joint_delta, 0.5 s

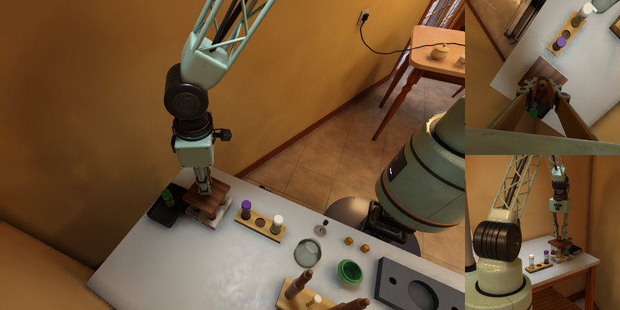R joints -35 45 100 0 35 5, 686 454 168, 0 0 -100, -50 86 0, 28. Torso joints 153. Camera 416 755 771, 32 -56 -76, -88 -47 -2

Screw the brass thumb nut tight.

R502501498506500962495
